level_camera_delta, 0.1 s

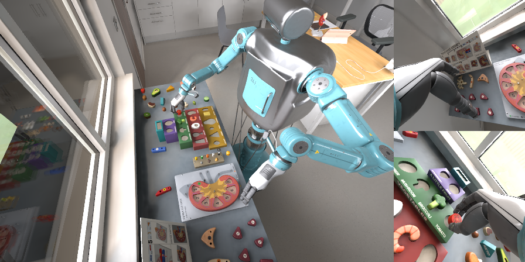R -157 927 885, 1 100 0, -89 1 -46, 26, tips 16 24 125, 24 63 126, 7 66 125. L 176 658 253, 0 100 0, 74 0 68, 96, tips 15 12 123, 21 -106 124, 4 -106 125. Base. Camera 1032, -3 79 61, 100 4 0

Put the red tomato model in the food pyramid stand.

R501507499500500500485t501511498i500494499m500496499 L500500500
